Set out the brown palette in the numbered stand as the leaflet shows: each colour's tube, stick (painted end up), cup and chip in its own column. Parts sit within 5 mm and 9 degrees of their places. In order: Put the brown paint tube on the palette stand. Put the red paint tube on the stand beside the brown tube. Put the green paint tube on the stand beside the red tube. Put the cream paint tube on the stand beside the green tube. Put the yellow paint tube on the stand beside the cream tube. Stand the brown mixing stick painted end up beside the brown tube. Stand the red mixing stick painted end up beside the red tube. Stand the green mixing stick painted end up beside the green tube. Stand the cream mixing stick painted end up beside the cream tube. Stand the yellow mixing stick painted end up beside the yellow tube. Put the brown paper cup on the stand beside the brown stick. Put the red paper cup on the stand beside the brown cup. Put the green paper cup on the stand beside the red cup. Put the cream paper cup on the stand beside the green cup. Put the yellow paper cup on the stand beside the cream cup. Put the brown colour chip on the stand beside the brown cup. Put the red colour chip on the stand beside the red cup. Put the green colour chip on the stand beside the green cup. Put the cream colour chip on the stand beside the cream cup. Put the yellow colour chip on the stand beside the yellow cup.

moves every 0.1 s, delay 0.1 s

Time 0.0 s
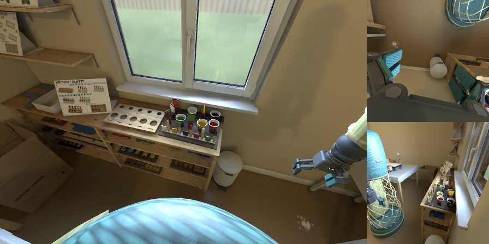C546 R642651321500600500409500542112e594485303 E525545

hold
R499499500
Re497501499
Re495503498
Re492504497
R500499500e490505496
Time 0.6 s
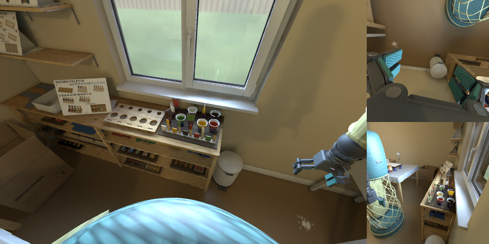C546 R642650321500600500409500542112e592485302 E525545

Re488506495
Re487507494
R500499500e485509494
Re484509494
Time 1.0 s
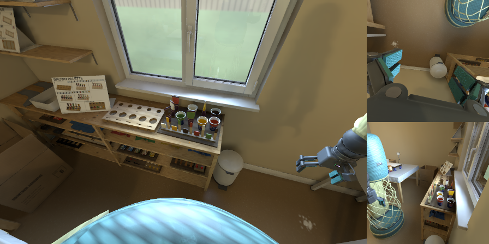C546 R642643321500600500409500542112e588481300 E525545

Re485510494
Re485510494
Re485511494
Re486511493
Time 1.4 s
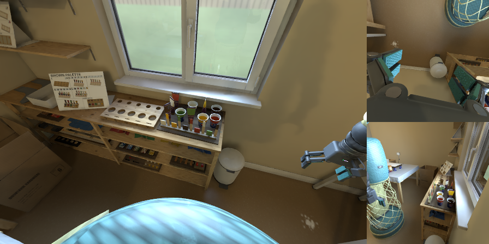C546 R642634321500600500409500542112e581476297 E525545

Re486512493
Re487511494
R499500500e489510495
Re492508496
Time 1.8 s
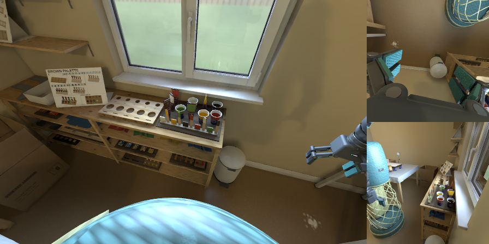C546 R642626321500600500409500542112e575472294 E525545

R500501500e494507497
Re496505498
hold
hold
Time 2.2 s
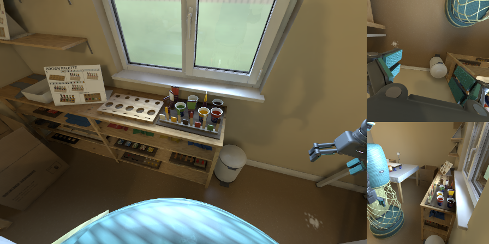C546 R642622321500600500409500542112e572471292 E525545

hold
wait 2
R499501501
R499502502501500500500
R500503504502501499500
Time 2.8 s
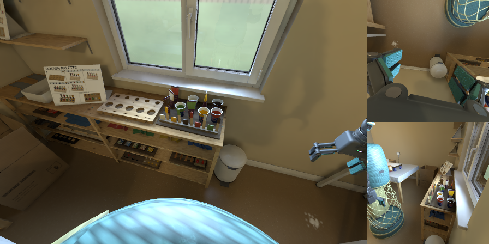C546 R642622321500600500409500542112e572471293 E525545

R500504507503502499500
R499505509504502499500
R498506511505502499500
R498507513505503498500
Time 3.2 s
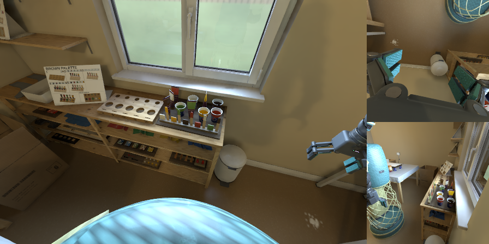C546 R642623324501600504410499544112e575470292 E525545

R499507514506504498500
R498507517507505498500
R498507518508506497500
R497508518508506497500e522498489
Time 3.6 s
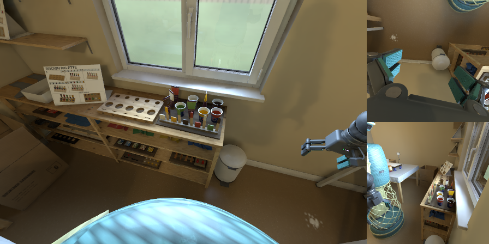C546 R642627330504599512413498549112e580470290 E525545

R497507519509507497500
R496506520509508498500
R496505519509508498500
R494504519508507498500
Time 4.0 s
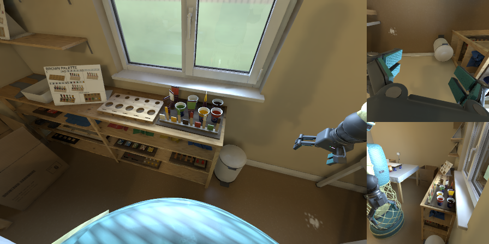C545 R640630339510597523419495558112e588470286 E525545

R493503517508506499500
R493503515507505500500
R492502513507503500500
R490502512506500501500
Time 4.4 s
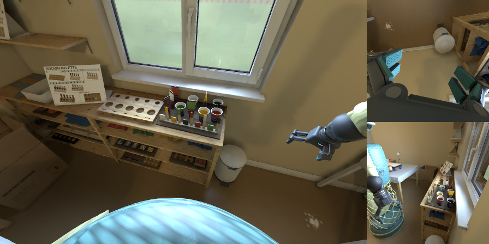C546 R638631346514594532424490564112e600471281 E525545

R488502511505497502500
R486502510505495503500
R485502510505494504500
R485502509505493505500
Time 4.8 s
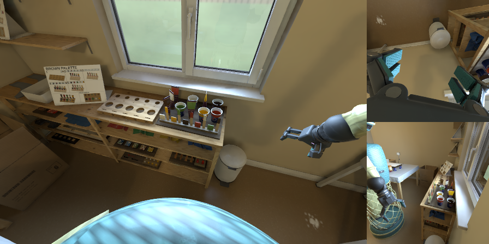C546 R633633351511591540423483561112e614474274 E525545

R484502509505493505500
R484502509505494505500
R484502508506496506500
R486501508506499507500
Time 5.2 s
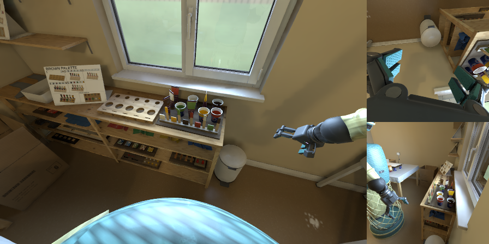C546 R626634355501588547419473552112e628479267 E525545

R488501508506502508500
R489501509506504508500
R490500509506507509500
R492498508506509510500
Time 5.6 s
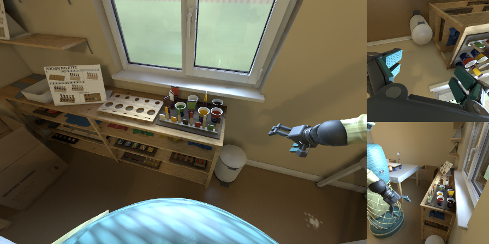C546 R620634359493584554424460551112e644489258 E525545

R495497507506511510500e537534475
R499496507506512510500e534534476
R501495507506512510500e531535475
R504493507506514510500e529536475
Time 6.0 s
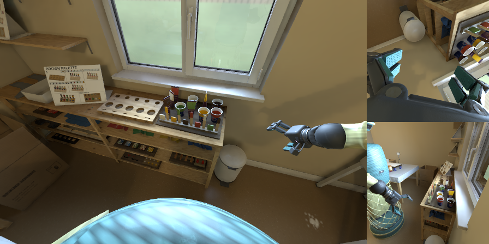C546 R618633362490579561437448557112e658503249 E525545

R508492507506516510500e527536475
R513491506505517510500e525536475
R517491505504519510500e523538475
R522492504502523511500e522539476
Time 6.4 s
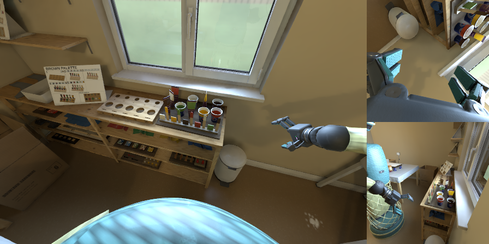C546 R621630366494571570463434565112e669517239 E525545

R528494501500526512500e519538478
R533496495498529512500e517538478
R533498489495529512500e514536479
R530500483492528512500e511533482
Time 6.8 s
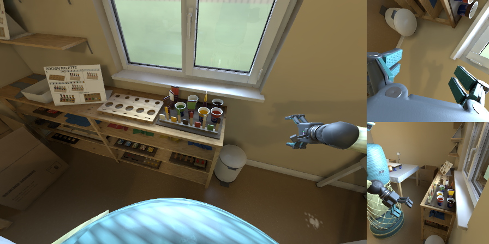C546 R631627366507571570496430571112e677533230 E525545

R527502479491526511500e509529483
R524503475490525511500e507525484
R520502472489523511500e506523483
R517501470489520510500e505521482
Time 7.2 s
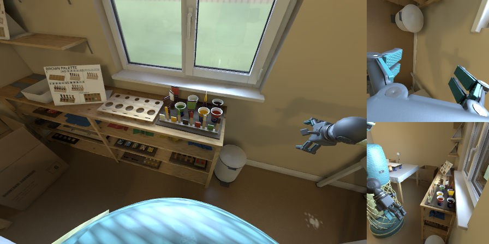C546 R646628357520583553542444571112e682546221 E525545

R514501469489519510500e504519483
R511500469488517510500e503517485
R508499469488515509500e502515487
R507497470489513508500e501513487
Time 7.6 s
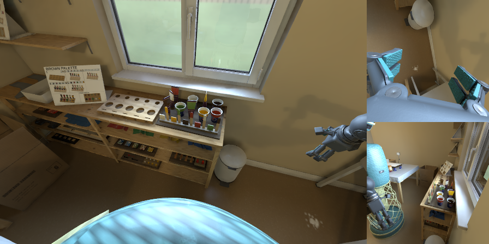C545 R653628344518593533569465563112e683555213 E525545

R505496471490512508500e501512486
R504496473491510508500e500511489
R503495476491509507500e500507490
R501495478492507506500e500507490
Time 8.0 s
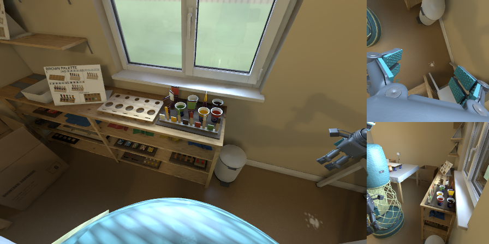C545 R656626331510598516583483552112e684560206 E525545

R500494481493506505500e500507492
R500495483494505504500e500506493
R500496486494504504500e500504495
R500496489495503503500e500502496
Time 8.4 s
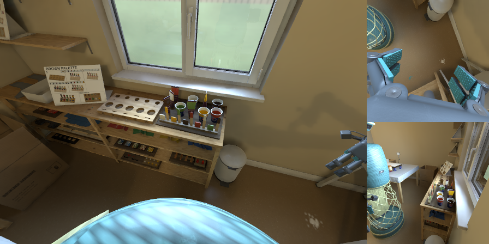C545 R657624322504600505589494545112e684564202 E525545

R500497493497502502500e500502496
R500498496
R499499498499501500500
hold
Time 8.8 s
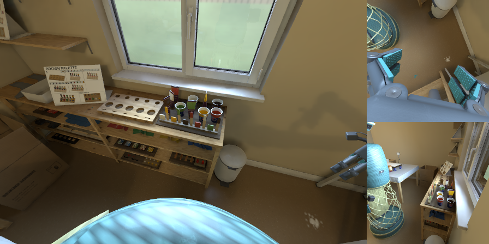C545 R657623318500600501591500542112e684564200 E525545

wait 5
R499499500
hold
hold
hold
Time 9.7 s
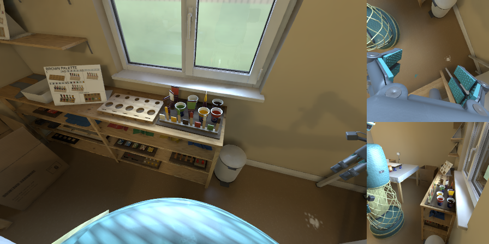C546 R657623318500600500591500542112e684564200 E525545

B500500503
B500500509
R499499501 B500500519
B500500529
R498500502 B500500538
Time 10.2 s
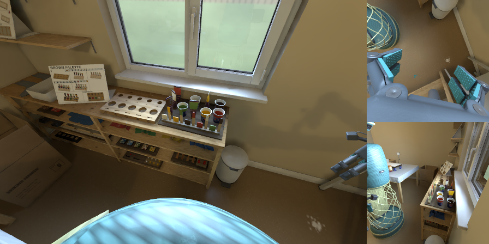C545 R657623318500600500591500542112e684564200 E525545

R498500502 B500500546
B500500553
R499499501500499500500 B500500561
B500500567
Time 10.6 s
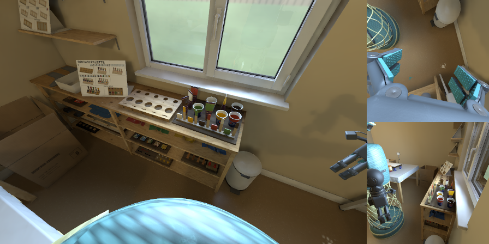C545 R657623318500600500591500542112e684564201 E525545

B500500572
R499500501 B500500577
B500500580
R498499501 B500500581
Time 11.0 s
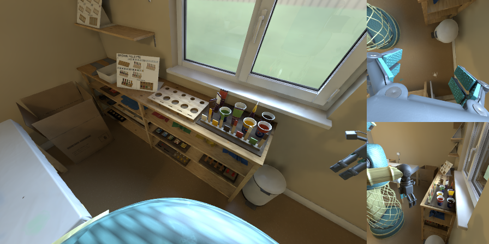C545 R657623318500600500591500542112e684564201 E525545

B500500582
B500500581
B500500580
B500500577
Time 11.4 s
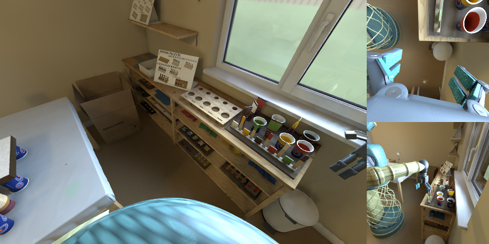C546 R656623319500600500591500542112e684564201 E525545

B500500573
B500500568
B500500562
R500500499 B500500555
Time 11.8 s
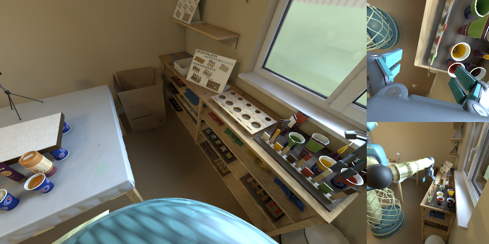C546 R656623319500600500591500542112e684564201 E525545

B500500547
B500500539
R499499499 B500500530
R500499499 B500500521
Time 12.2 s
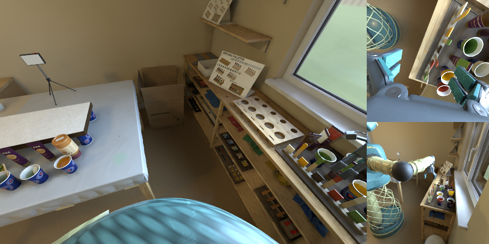C546 R657623318500600500591500542112e684564201 E525545

B500500511
R500499498500501500500 B503500503
B512500500
B524500500
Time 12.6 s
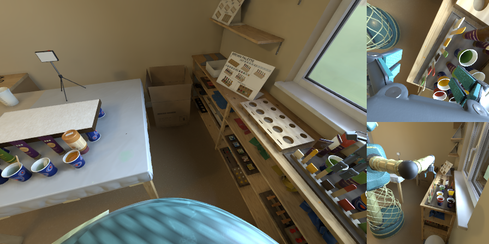C545 R657623318500600500591500542112e684564201 E525545

B536500500
B546500499
B555500499
B561500500
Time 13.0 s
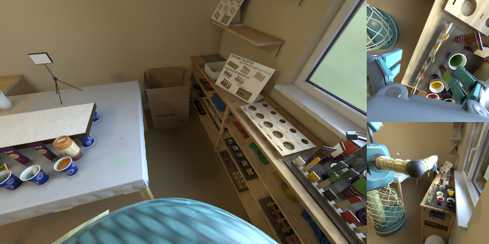C545 R657623318500600500591500542112e684564200 E525545

B564500500
B564500501
B561500501
B556500500
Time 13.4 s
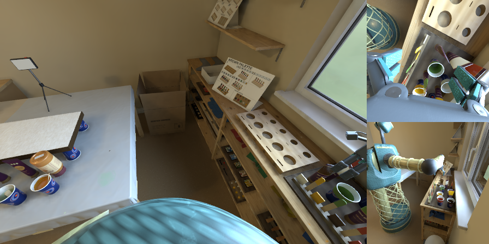C546 R657623318500600500591500542112e684564200 E525545

B549500500
B538500501
B526500501
B513500500
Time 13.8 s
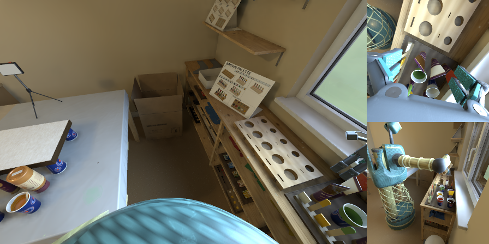C546 R657623318500600500591500542112e683564199 E525545

B504500493
B500500477
R500499498 B500500460
B500500451
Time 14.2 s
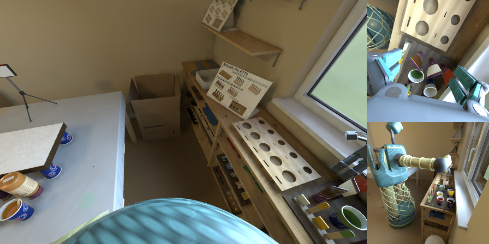C546 R657623318500600500591500542112e684564198 E525545

B499500451
R499499500 B499500461
B499500478
R498500503
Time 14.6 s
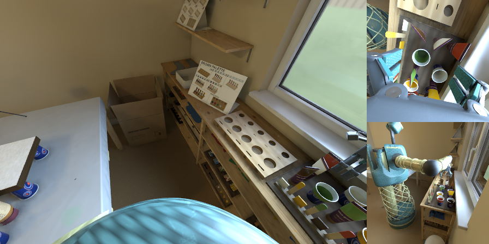C545 R657623318500600500591500542112e683564198 E525545

R497500504
hold
hold
hold
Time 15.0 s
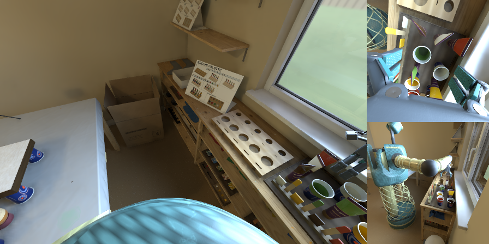C546 R657623318500600500591500542112e684564200 E525545

R500500500
hold
hold
hold
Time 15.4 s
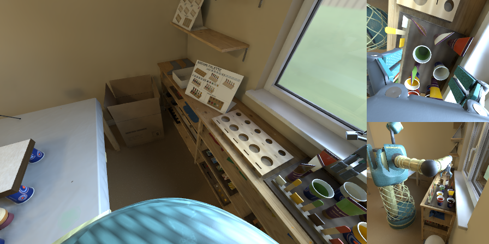C546 R657623318500600500591500542112e684564200 E525545

hold
E490499
E466498
E433496
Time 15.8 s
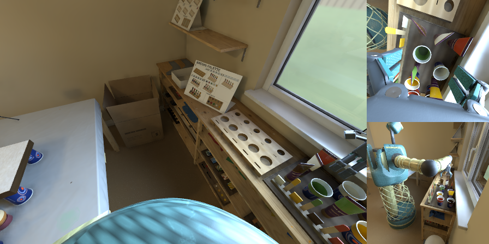C545 R655623321500600500590500543112e684564204 E524545

E400495
E374493
E360492
E358492
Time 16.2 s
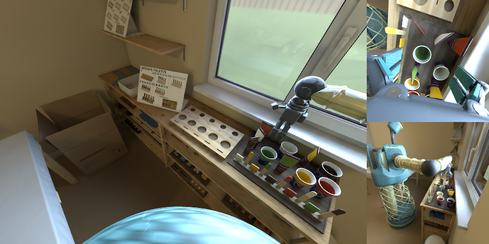C544 R606623376500600500564500577112e681565282 E500544

E370493
E394494
E428496
hold
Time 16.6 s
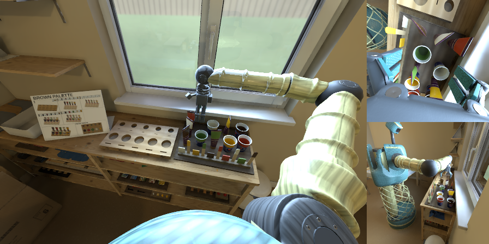C542 R518624408500600500515500599112e631565366 E469542

hold
hold
hold
hold
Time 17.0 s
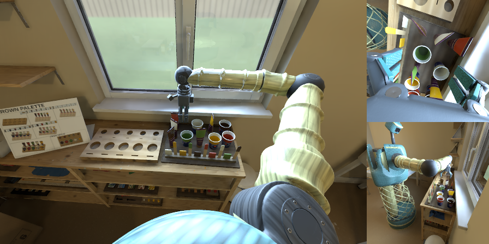C542 R502624409500600500506500600112e619565377 E463542

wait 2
R495493497
R491488495500499500500
R489490494500494500500
R490496494500489500460
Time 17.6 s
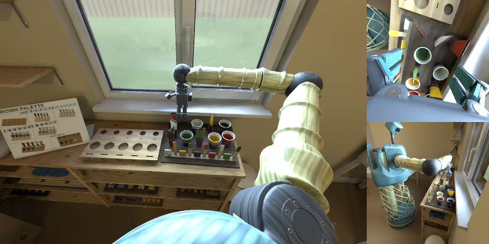C542 R500621408500600500505500600112e617564378 E463542

R491499495500485500460
R492500495500482500460
R491500495500481500460
R490500494500481500460
